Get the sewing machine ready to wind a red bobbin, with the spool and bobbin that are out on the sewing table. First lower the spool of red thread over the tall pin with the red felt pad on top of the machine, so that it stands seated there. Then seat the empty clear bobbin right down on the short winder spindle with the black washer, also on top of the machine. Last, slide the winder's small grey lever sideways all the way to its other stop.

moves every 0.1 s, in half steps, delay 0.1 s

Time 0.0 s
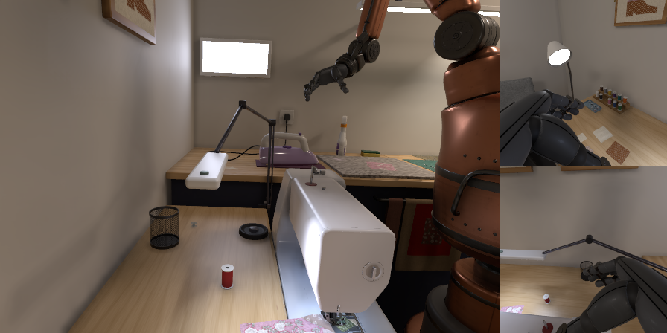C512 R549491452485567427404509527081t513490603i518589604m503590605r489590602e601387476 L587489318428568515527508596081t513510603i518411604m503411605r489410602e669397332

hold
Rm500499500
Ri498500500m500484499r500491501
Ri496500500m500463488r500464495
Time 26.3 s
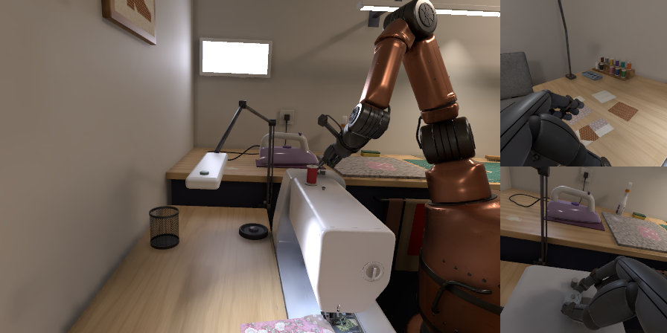C512 R549545453447582523540500592008t516524605i515551606m505538553r491536547e597448448 L587554318428568515527508596081t513510603i518411604m503411605r489410602e669463332

hold
hold
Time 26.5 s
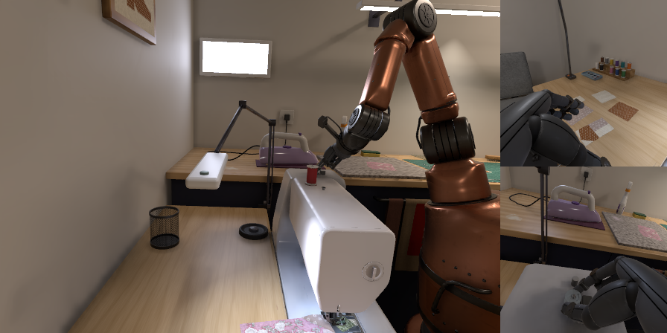C512 R549545453447582523540500592008t516524605i516551606m505538553r491536547e597448447 L587554318428568515527508596081t513510603i518411604m503411605r489410602e669463332

Rt501514496i500484494
Rt500505499i499494498
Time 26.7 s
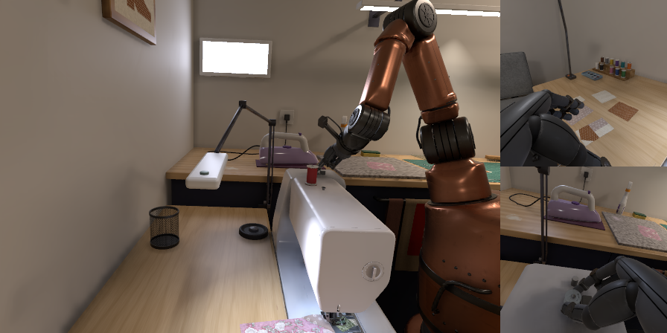C512 R549545453447582523540500592008t516524605i515551606m505538553r491536547e597448447 L587554318428568515527508596081t513510603i518411604m503411605r489410602e669463332

Rt500499500i501501500
Rt499497500i501503500
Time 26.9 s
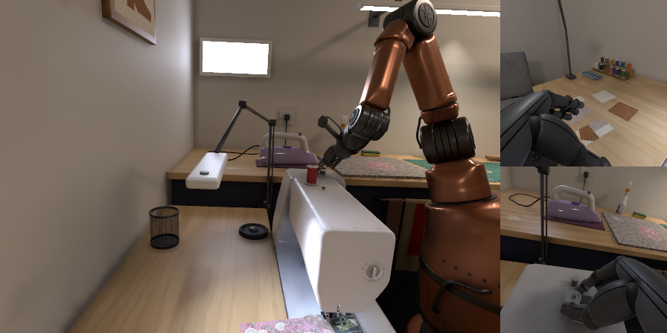C512 R549545453447582523540500592009t517523605i514551606m505538553r491536547e597448447 L587554318428568515527508596081t513510603i518411604m503411605r489410602e669463332

Rt500496500i501505500
Rt498492500i500510500m500499504r500499503
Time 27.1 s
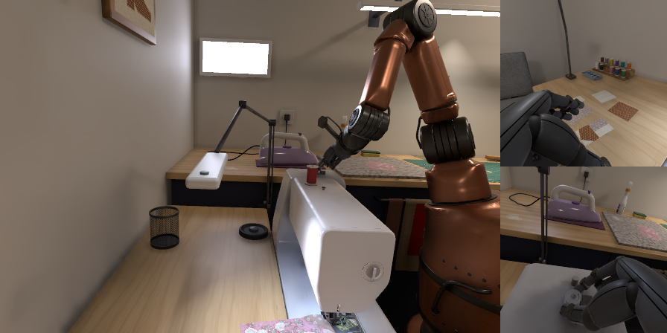C512 R549546453447582523540500592012t516522605i515554606m505538553r491536547e597448447 L587554318428568515527508596081t513510603i518411604m503411605r489410602e669463332

Rt498496500i499508500m500499506r500498505
Rt497498500i498504500m500499506r500498506
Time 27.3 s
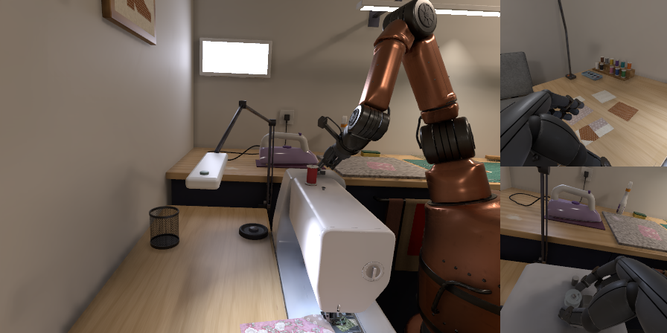C512 R549546453447582523540500592018t516517605i515560606m505537555r492536549e597448447 L587554318428568515527508596081t513510603i518411604m503411605r489410602e669463332

Rt498501500m500500505r500499505
R502492500
